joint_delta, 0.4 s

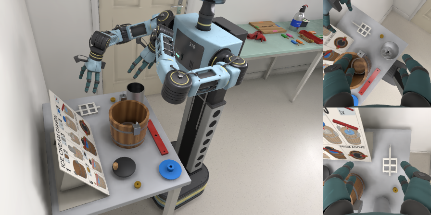R joints 48 45 -45 112 52 -96 144, 521 -201 230, 36 3 -93, -10 -99 -7, 101, tips 19 -59 131, 19 59 131, -19 59 131, -19 -59 131. L joints 90 5 -80 124 72 -88 144, 287 -118 307, 26 -33 -91, -88 -46 -8, 108, tips 19 62 131, 19 -62 131, -19 -62 131, -19 62 131. Torso joints 770. Base. Camera 797 737 952, -47 -59 -66, -84 53 12

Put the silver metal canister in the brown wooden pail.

R500500500500500500500501t500500500i500500500m500500500r500500500 L415421394403425598439501t500500500i500500500m500500500r500500500 B500500500
